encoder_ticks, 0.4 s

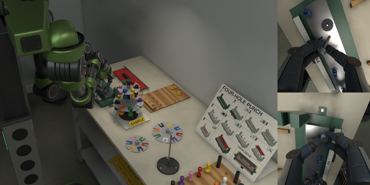R joints -60 30 68 -25 -71 -137, 423 280 890, -5 -5 -100, -94 -32 6, 7, tips 0 -12 146, 12 14 147, -12 9 145. L joints 35 -7 116 24 -82 118, 414 431 888, -1 23 -97, 90 -42 -11, 1, tips 0 10 145, 12 -7 146, -12 -7 146. Torso joints 675. Base. Camera -180 -1232 2038, 39 71 -58, 88 -47 2
1370,2388,2817,1759,1242,487,7,0,-12,146,12,14,147,-12,9,145,2442,1969,3363,2320,1113,3387,1,0,10,145,12,-7,146,-12,-7,146,675,0,0,2048

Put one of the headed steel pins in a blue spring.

1368,2387,2826,1759,1235,485,9,0,-14,146,12,15,147,-12,11,145,2442,1969,3363,2320,1112,3387,0,0,6,144,12,-5,146,-12,-5,146,675,0,0,2048
